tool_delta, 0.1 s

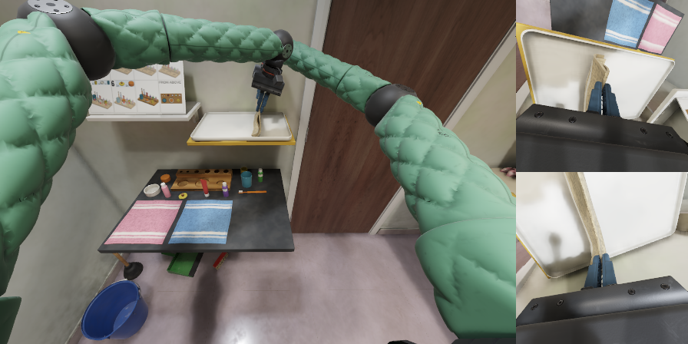R 6 223 879, -29 95 5, -96 -29 -1, 4. L 7 223 694, -30 95 6, -95 -30 -1, 4. Base. Head -9 37. Camera 708, 0 62 79, 100 0 0

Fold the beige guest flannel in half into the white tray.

R501482500495500500496 L501482500495500500496 B500500500
